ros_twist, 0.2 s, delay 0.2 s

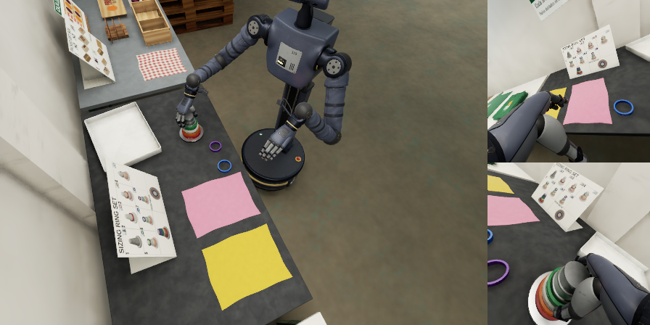R 564 -283 97, 3 20 -98, 100 -1 3, 77, tips 15 2 125, 21 95 125, 3 94 125, -13 89 122, -27 90 109. L 509 200 243, 17 -17 -97, -98 0 -17, 96, tips 15 12 123, 21 -106 124, 4 -106 125, -13 -107 122, -28 -104 102. Base. Camera 1117 493 1159, -44 -31 -85, -64 77 5

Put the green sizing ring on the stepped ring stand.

right_twist: {linear: {x: 0.000, y: 0.000, z: 0.000}, angular: {x: 0.00, y: 0.00, z: 0.00}}
right_gripper: {position: 0.088}
right_thumb: {thumb_x: 0.000, thumb_y: -0.018, thumb_z: 0.000}
right_index: {index_x: 0.001, index_y: 0.009, index_z: 0.003}
right_middle: {middle_x: 0.000, middle_y: 0.018, middle_z: 0.000}
right_ring: {ring_x: 0.000, ring_y: 0.035, ring_z: 0.000}
right_little: {little_x: -0.003, little_y: 0.030, little_z: -0.013}
left_twist: {linear: {x: 0.000, y: 0.000, z: 0.000}, angular: {x: 0.00, y: 0.00, z: 0.00}}
left_gripper: {position: 0.096}
left_thumb: {thumb_x: 0.000, thumb_y: 0.000, thumb_z: 0.000}
left_index: {index_x: 0.000, index_y: 0.000, index_z: 0.000}
left_middle: {middle_x: 0.000, middle_y: 0.000, middle_z: 0.000}
left_ring: {ring_x: 0.000, ring_y: 0.000, ring_z: 0.000}
left_little: {little_x: 0.000, little_y: 0.000, little_z: 0.000}
cmd_vel: {linear: {x: 0.000, y: 0.000}, angular: {z: 0.00}}
